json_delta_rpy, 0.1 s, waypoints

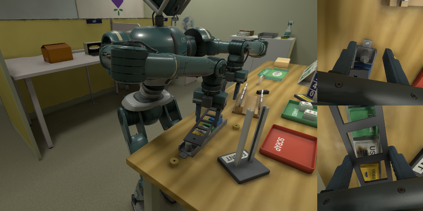R 353 3 908, 0 0 -100, 90 43 0, 59. L 288 207 944, 0 0 -100, 96 27 0, 46. Base. Camera 740 -466 1266, -75 49 -45, 55 84 0

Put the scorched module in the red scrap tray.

{"right": {"position": {"x": 24.3, "y": -36.0, "z": 6.0}, "rotation": {"roll": -0.4, "pitch": 0.3, "yaw": 19.0}, "grip": 0.44}, "left": {"position": {"x": 11.8, "y": -38.7, "z": -5.0}, "grip": 0.54}, "base": {"forward": 0.3, "left": 0.4, "turn_left": 0.0}}
